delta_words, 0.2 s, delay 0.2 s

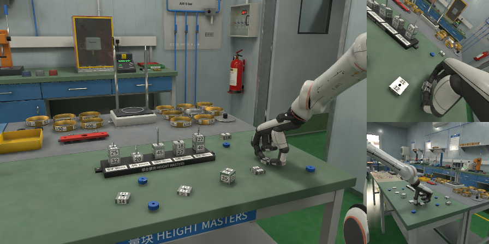R 296 440 974, -1 100 -1, -49 0 87, 16, tips 24 42 154, 25 93 156, 9 64 89, -14 60 80, -31 60 72. Base. Camera 1219, 0 29 96, 100 -1 0

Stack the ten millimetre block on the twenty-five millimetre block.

R left 34 up 38 near 4 tipaway 0 close 16t501505499i500496499m500500500r499500500l501499500 B500500500
